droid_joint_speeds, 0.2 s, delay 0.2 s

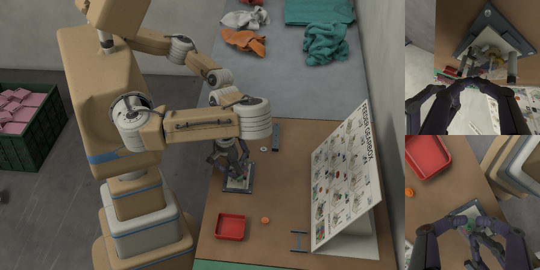R joints 100 27 -114 127 -70 -6 69, 291 -206 80, 0 0 -100, -48 88 0, 12, tips 0 -16 129, 0 13 129. L joints 67 -2 -92 67 -37 9 -17, 345 -166 65, -14 -77 -63, 96 6 -28, 0, tips 0 8 144, 0 -5 146. Torso joints 497. Base. Camera -66 -1200 1196, 21 72 -66, 94 -33 -7

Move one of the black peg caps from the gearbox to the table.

[-0.14, -0.11, -0.02, -0.25, 0.05, -0.07, 0.02, 0.87, 0.000, 0.000, 0.000, 0.000, 0.000, 0.000, 0.00, 0.00, 0.00, 0.01, 0.00, -0.01, 0.00, 1.00, 0.000, -0.031, -0.014, 0.000, 0.038, -0.022, 0.001, 0.000, 0.000, 0.00]
